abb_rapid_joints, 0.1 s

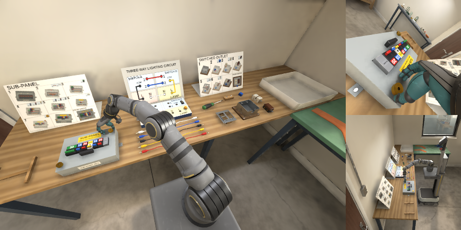R joints -18 61 20 48 19 57 -73, 541 350 80, 0 0 -100, 1 100 0, 40, tips 5 10 104, 20 62 105, 6 62 106. Torso joints 560. Base. Camera 16 133 681, 64 -22 -74, -32 -95 0
MoveAbsJ [-17.7,61.3,19.8,48.0,18.9,56.6,-72.7], vmax, fine, tool0;
g_MoveTo 39.6;
Set_thumb [4.7,10.2,104.3];
Set_index [20.1,62.3,105.4];
Set_middle [5.6,62.5,105.6];
Set_torso [560.0];
Set_base [0.0,0.0,0.0];

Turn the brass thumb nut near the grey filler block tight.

MoveAbsJ [-18.5,59.8,20.0,50.9,19.1,54.7,-71.8], vmax, fine, tool0;
g_MoveTo 30.0;
Set_thumb [15.4,9.3,104.8];
Set_index [20.1,62.4,105.4];
Set_middle [5.6,62.4,105.6];
Set_base [-0.1,0.1,0.0];
